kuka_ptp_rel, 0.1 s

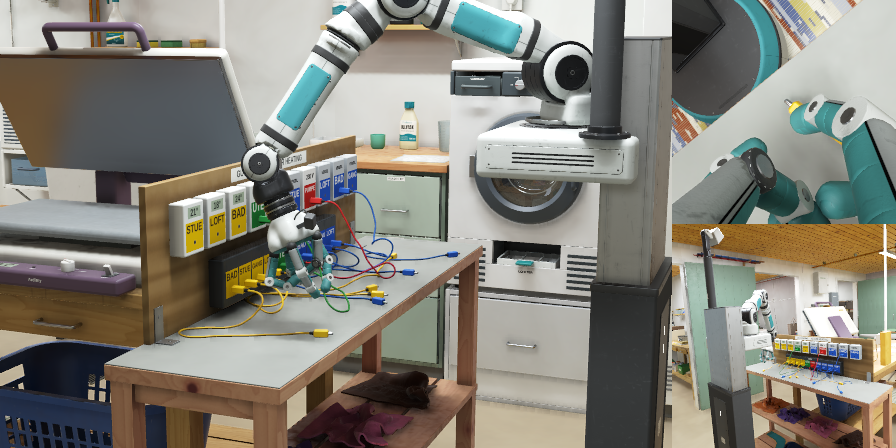R joints -35 59 87 18 57 26, 430 338 90, -44 1 -90, 90 -7 -44, 39, tips 0 28 100, 19 -6 147, 16 22 108, -16 22 108, -19 -6 146. Torso joints 831. Base. Camera -346 2102 562, 38 -91 -18, -92 -38 0

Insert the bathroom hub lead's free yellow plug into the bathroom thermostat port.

PTP_REL {A1 -1.00, A2 1.78, A3 -2.12, A4 -1.29, A5 0.51, A6 -1.89}
GRIP(38.6)
